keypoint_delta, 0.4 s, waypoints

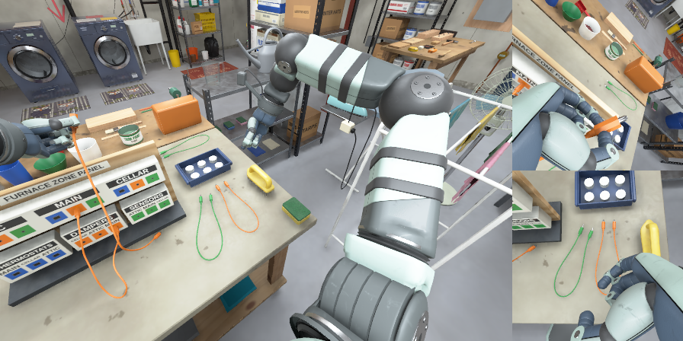R -35 339 443, -44 58 -69, -12 72 68, 20, tips 13 17 91, 14 62 92, 5 37 62, -8 34 55. L -341 220 361, 52 20 83, 72 -62 -31, 3, tips 15 -27 90, 15 -47 92, 5 -38 53, -8 -36 48. Base. Head -43 43. Camera 686, 0 68 73, 100 0 0

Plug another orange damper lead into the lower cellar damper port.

R500500500501497497500503503t500500500i500500500m501500500r500500500 L490430501491456508502454507t500495498i501507497m500500500r500500499 B500500500
